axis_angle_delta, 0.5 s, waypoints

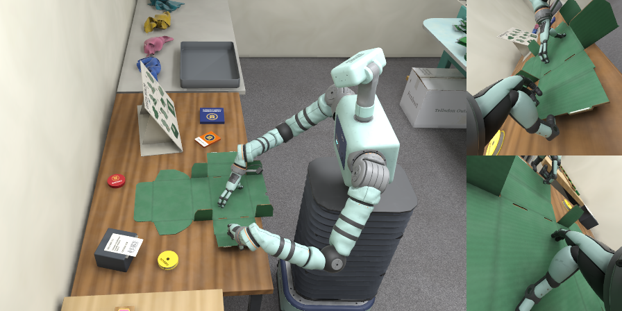R 505 21 -3, 1 1 -100, 59 81 1, 81, tips 14 -32 88, 18 110 89, 3 112 89. L 496 272 31, 7 -12 -99, -52 84 -14, 29, tips 12 -10 91, 13 -68 91, 6 -36 63. Base. Camera 562 1271 1292, -3 -76 -65, -100 1 4

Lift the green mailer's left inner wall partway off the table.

right position: 0.0 0.0 -0.7; rotation: -0.65 0.75 0.08 0.9; thumb: -0.1 0.1 0.1; index: 0.0 -0.1 0.1; middle: 0.1 -0.5 0.5
left position: 0.6 -4.4 6.1; rotation: -0.83 0.50 0.24 0.2; gripper: 2.7; thumb: 0.3 -0.1 -0.1; index: 0.0 0.0 0.0; middle: 0.0 0.0 0.0
base: 0.0 0.0 0.0
